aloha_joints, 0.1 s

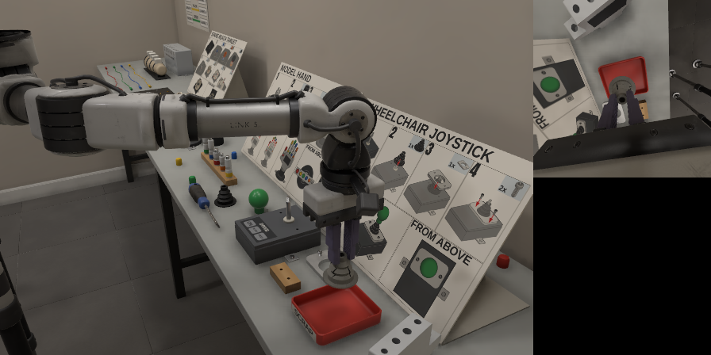R joints 88 94 -95 59 97 -88 -110, 585 -565 129, 1 1 -100, -98 18 -1, 17. Torso joints 654. Base. Camera 172 -988 541, 50 75 -43, 82 -57 -4
[1.537, 1.647, -1.653, 1.023, 1.691, -1.537, -1.913, 0.15, 0.654, 0.000, 0.000, 0.000]

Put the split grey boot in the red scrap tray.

[1.537, 1.639, -1.656, 1.024, 1.685, -1.529, -1.912, 0.13, 0.654, 0.000, 0.000, 0.000]
